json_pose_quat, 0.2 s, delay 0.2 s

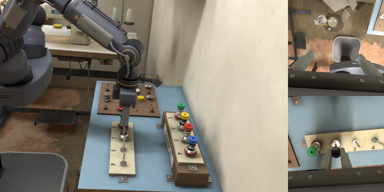R 495 -448 937, 0 0 -100, -2 -100 0, 20. L 356 206 1124, 0 0 -100, 0 -100 0, 110. Base. Camera 430 -1270 1451, 13 88 -46, 99 -9 11
{"right": {"position": [0.495, -0.448, 0.937], "rotation": [0.001, -1.000, 0.012, 0.001], "gripper": 0.020}, "left": {"position": [0.356, 0.206, 1.124], "rotation": [0.001, -1.000, 0.000, 0.001], "gripper": 0.110}, "base": [0.000, 0.000, 0.000]}

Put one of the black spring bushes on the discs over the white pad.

{"right": {"position": [0.495, -0.448, 0.927], "gripper": 0.014}}
